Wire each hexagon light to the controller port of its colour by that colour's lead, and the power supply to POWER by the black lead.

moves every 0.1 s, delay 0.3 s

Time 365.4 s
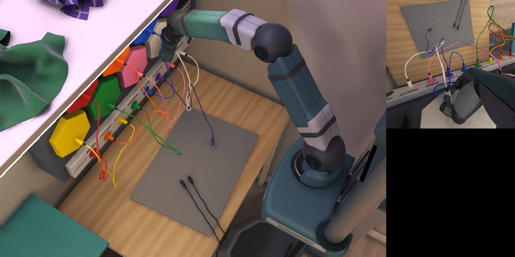C556 R476763514478555581477577441001t522534607i519556608m506545563e551677433

hold
hold
hold
R499499501
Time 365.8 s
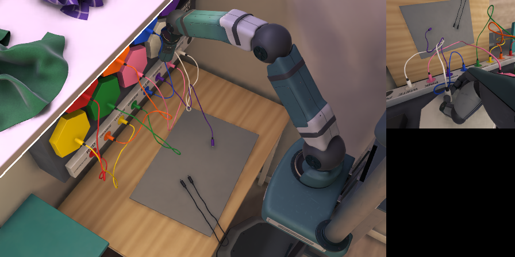C556 R475763514478555581477577441001t523534607i519556608m506545563e551678433

R500500500
Rt498516490i503487491m500499502
Rt496506496i501498497m500500506
Rt495498499i499506499m500499510
Rt495497499i499508499
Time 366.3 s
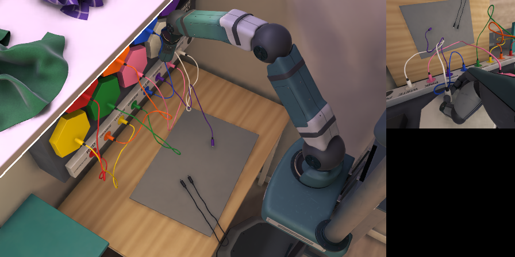C556 R476763514478555581477577441001t522534607i519556608m506545563e551678433

Rt495496500i499507500
Rt498497500i500503500m500500502
Rt500499500m500500502
Ri500499500m500500501
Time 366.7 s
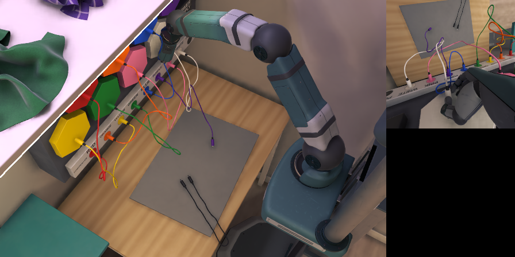C556 R475763514478555581477577441006t518532606i518562607m506544572e551678433

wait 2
R504501500
R507502500t500505500i500495500
R506502500
R503501500500500500500
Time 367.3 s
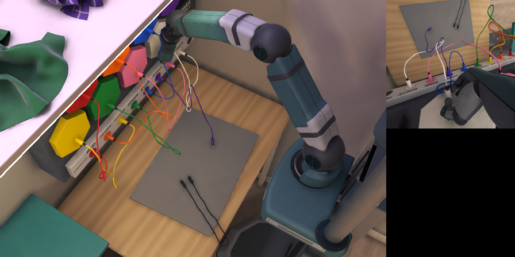C556 R475763514478555581477578441008t517530606i518563608m506544574e551678433

Rt501500500i500499500
Rt501505496i501493496m500500499
Rt502513492i503486492m500500497
Rt502519489i504481488
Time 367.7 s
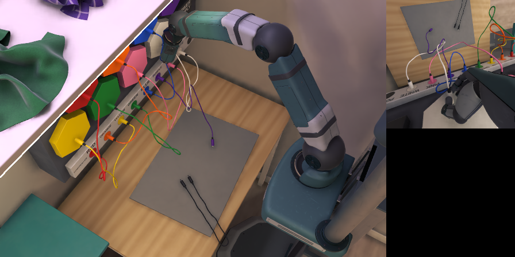C556 R477763514478554581477578441003t517534607i518560608m506544574e552677433

Rt502519489m500500497
Rt502520488m500500497
Rm500500497
Ri503483490m500500497
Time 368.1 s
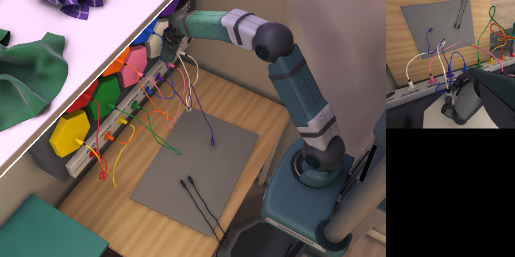C556 R477763514478554581477578441002t518534606i519557607m506544572e552677433

Rt501520488m500500497
hold
R501500499m500500497
R502500499
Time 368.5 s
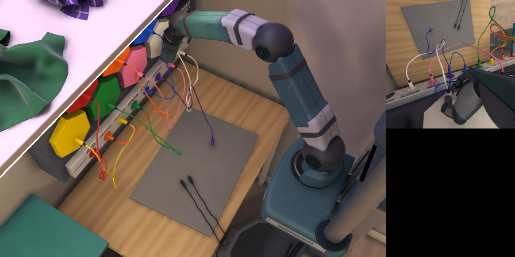C556 R478763514478555581477578441001t520534607i519557607m506544568e552677433

R503500499
Rt501521487i504482489m500501498
hold
hold
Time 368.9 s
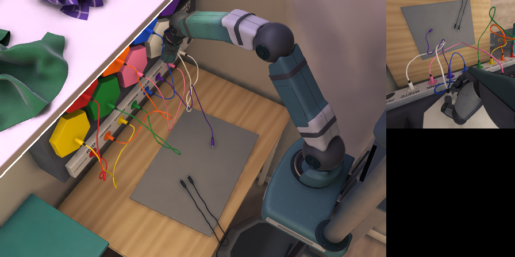C556 R478764513478554581477578441001t519534607i519556607m507544565e552676432

hold
R500499500
hold
R501501502499498498500
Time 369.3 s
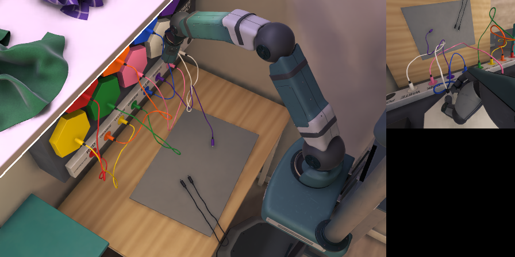C556 R478764513478554581477578441001t519535607i518557608m507545563e552676432

R502502504498495494500
R501503505498495494500
hold
R499500502
R498499501
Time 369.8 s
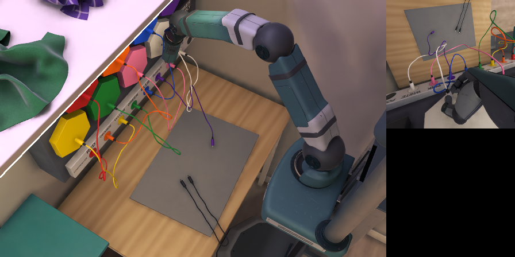C556 R479764514477556579482578440001t519535607i518557608m507545563e552677433

R498500502
R498500502
R498500502
R497501501
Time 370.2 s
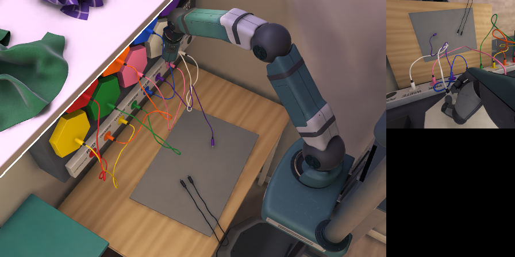C556 R478764515477558578485578439001t519535607i518557608m507545563e551679434

hold
R497500501
R497498501
R496497500500501501500
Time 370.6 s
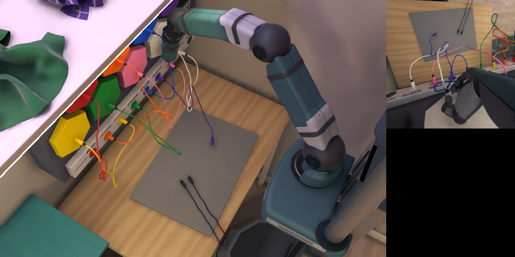C556 R478764515477558578485578439000t519535607i518557608m507545563e550679435

R495496499
R495496498501501501500
R495496498
hold
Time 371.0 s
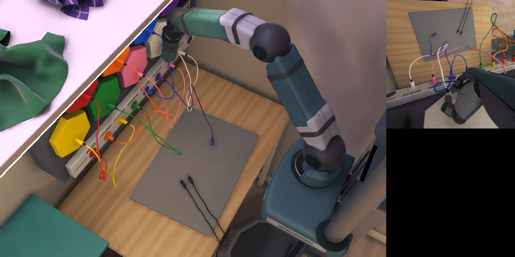C556 R478764515477558579485577439000t520535607i518557608m507545563e550679435

Ri504481487
hold
hold
hold
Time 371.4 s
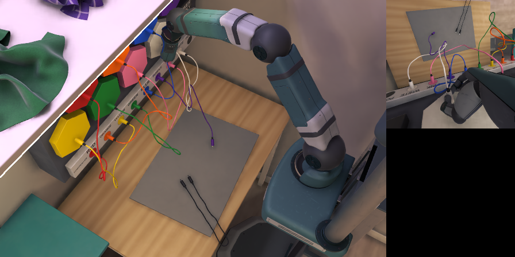C556 R477763514477557579483577439000t521535607i518557608m507545563e550679434

R495498501500499499500
R494497501499498498500
R492497502
R491498503
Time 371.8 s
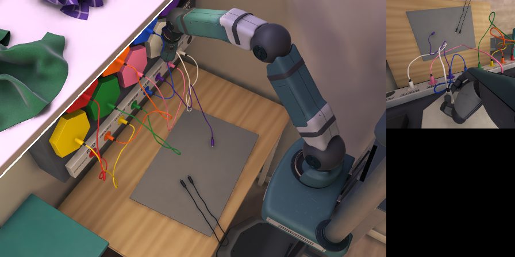C556 R477763514477557579483577439000t521535607i519557608m507545563e550678434

R490498504
R490498504
R491498504
hold
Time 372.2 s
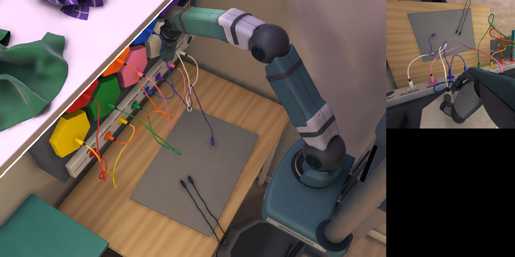C556 R476763515477559578486577438000t523536607i519557608m507545563e549680435

hold
hold
hold
hold
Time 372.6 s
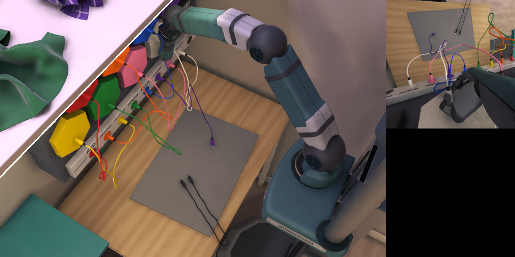C556 R475763515477559578486577438000t524536607i519557608m507545563e549681435

hold
R497499501
R499500500t498519488
R500500500t497513492i502487492m500500502
Rt496502497i500500497m500499506
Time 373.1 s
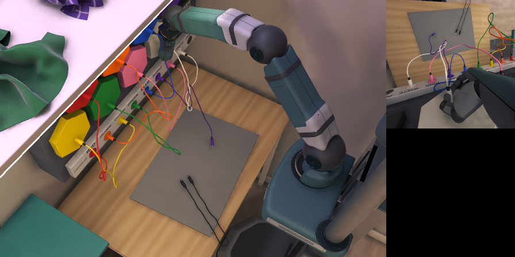C556 R475763515477559578486577438000t524536607i519557608m507545563e549681435

Rt495493500i499509500m500497509
Rt494491501i498510500m500499508
Rt494491501i498510500m500500506
Rt497495500i499504500
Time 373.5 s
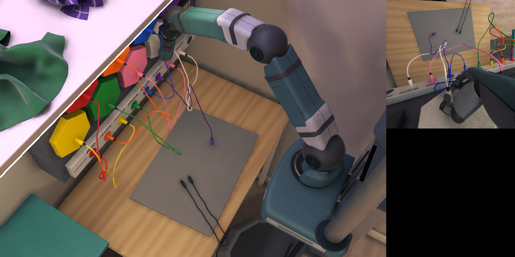C556 R475763515477558578486577438001t523535606i519558607m507544567e549680435

Rt499499499
Ri500499500
Ri500499500
R500499499t500498500i500501500
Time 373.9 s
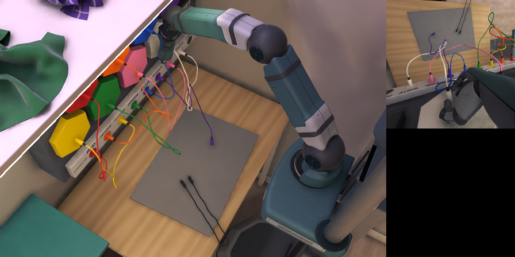C556 R475763515477558578486577438014t517526607i517568607m507543574e549680435

R501497497
R502496495t499494500i499505500
R503492490t499496500
R506489485t499495500i499506500
R515492483t499490505i499510504
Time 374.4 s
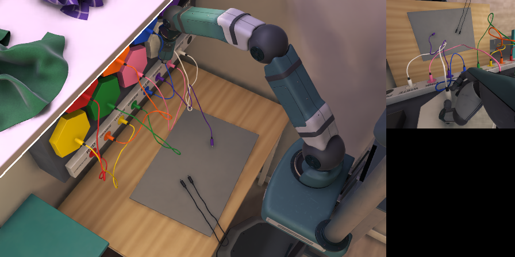C556 R475762514477558578486577438015t517525606i517568608m507543574e549680434

R526497482i499509504
R540500477
R552500470500502499500
R558499466499503499500
